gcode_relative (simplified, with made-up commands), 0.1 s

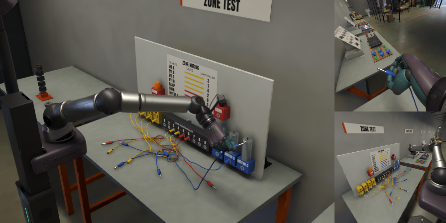R 507 -650 314, 51 -49 -70, -69 -72 0, 3, tips 17 33 107, 18 57 109, 7 45 62, -10 44 55, -23 43 50. Base. Camera -447 -1404 1077, 56 69 -45, 77 -64 -2

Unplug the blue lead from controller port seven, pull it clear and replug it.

G91 G1 X0.0 Y0.0 Z0.0 A0.0 B0.0 C0.0 S0.0
M100 (middle) 0.0 0.0 1.1
M100 (little) 0.6 -1.0 1.0
